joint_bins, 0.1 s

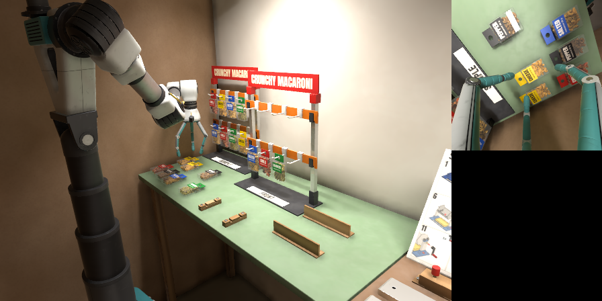R joints 41 -12 -49 63 25 -100 -60, 558 128 84, -4 0 -100, -35 94 2, 89, tips 0 -38 200, 66 38 199, -33 19 200. Torso joints 529. Base. Camera -374 -1014 572, 67 67 -32, 69 -72 -6

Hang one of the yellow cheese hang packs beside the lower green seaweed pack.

128 128 127 126 128 130 128 130 128 128 128 128 128 128 128 128 128 128 128 128 128
